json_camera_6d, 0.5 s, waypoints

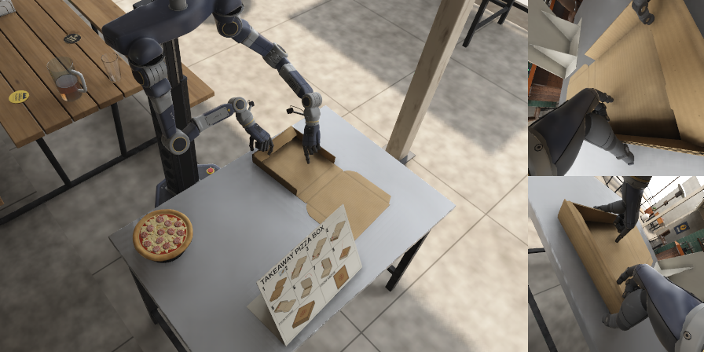R -17 -113 1996, -8 79 61, 94 27 -23, 42, tips 15 9 125, 15 89 122, 6 43 74, -10 41 65, -21 39 59. L 214 -114 2033, 26 56 78, 27 -82 50, 74, tips 14 13 122, 16 -108 123, 6 -44 74, -10 -40 66, -21 -39 60. Base. Camera 2389, 4 -62 -79
{"right": {"position": [-0.017, -0.113, 1.996], "rotation": [0.344, -0.557, 0.756, 0.936, 0.269, -0.228], "gripper": 0.042, "thumb": [0.015, 0.009, 0.125], "index": [0.015, 0.089, 0.122], "middle": [0.006, 0.043, 0.074], "ring": [-0.010, 0.041, 0.065], "little": [-0.021, 0.039, 0.059]}, "left": {"position": [0.214, -0.114, 2.033], "rotation": [-0.925, -0.084, 0.372, 0.275, -0.823, 0.497], "gripper": 0.074, "thumb": [0.014, 0.013, 0.122], "index": [0.016, -0.108, 0.123], "middle": [0.006, -0.044, 0.074], "ring": [-0.010, -0.040, 0.066], "little": [-0.021, -0.039, 0.060]}, "base": [0.000, 0.000, 0.000]}

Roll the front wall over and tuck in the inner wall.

{"right": {"position": [-0.010, -0.113, 1.997], "rotation": [0.470, -0.476, 0.743, 0.873, 0.373, -0.314], "gripper": 0.025, "thumb": [0.015, 0.021, 0.124], "index": [0.015, 0.077, 0.125], "middle": [0.006, 0.044, 0.071], "ring": [-0.010, 0.040, 0.063], "little": [-0.021, 0.040, 0.057]}, "left": {"position": [0.214, -0.111, 2.040], "rotation": [-0.925, -0.088, 0.369, 0.268, -0.840, 0.472], "gripper": 0.055, "thumb": [0.016, 0.008, 0.124], "index": [0.016, -0.095, 0.127], "middle": [0.006, -0.044, 0.074], "ring": [-0.010, -0.040, 0.066], "little": [-0.021, -0.039, 0.060]}, "base": [0.000, 0.000, 0.000]}
